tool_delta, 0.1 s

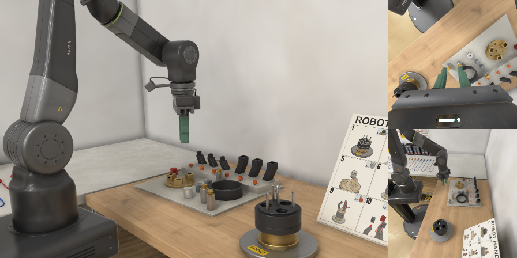R -37 251 1163, -1 100 1, -14 -1 99, 27. Base. Camera 466, -1 19 98, 100 4 0

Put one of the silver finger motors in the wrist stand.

R452483521501499508500 B500500500
